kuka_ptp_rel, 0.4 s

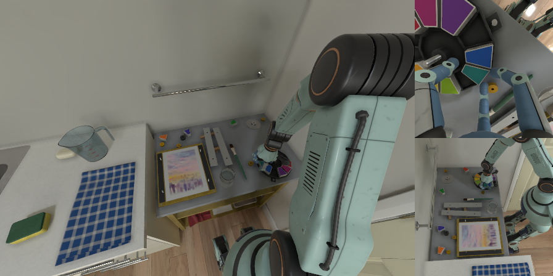R joints 25 26 125 8 23 -124, 332 -171 33, -2 0 -100, -3 100 0, 50, tips 0 -59 147, 17 11 147, -18 11 146. Torso joints 275. Base. Camera 46 191 700, 61 -16 -78, -25 -97 0

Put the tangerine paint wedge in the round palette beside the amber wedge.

PTP_REL {A1 -0.17, A2 -2.13, A3 0.30, A4 -0.33, A5 1.55, A6 2.32}
GRIP(55.7)
SET_index({index_x 2.9, index_y 1.2, index_z 0.0})
SET_middle({middle_x -2.7, middle_y 1.5, middle_z 0.0})
